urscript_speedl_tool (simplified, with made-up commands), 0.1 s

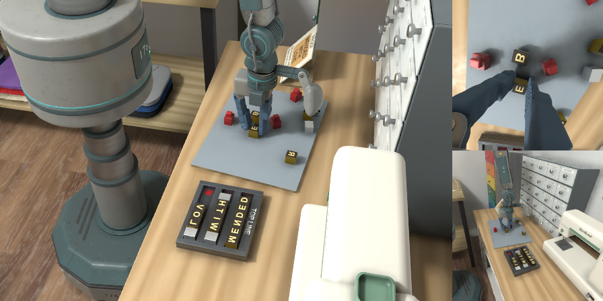R 64 791 886, 1 100 0, 94 0 -34, 23. Camera 1581, -2 70 71, 100 2 0

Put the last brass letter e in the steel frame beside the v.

speedl(in_tool([0.000, 0.003, -0.055, 0.00, 0.00, 0.00]), a=5)
rq_move(255)
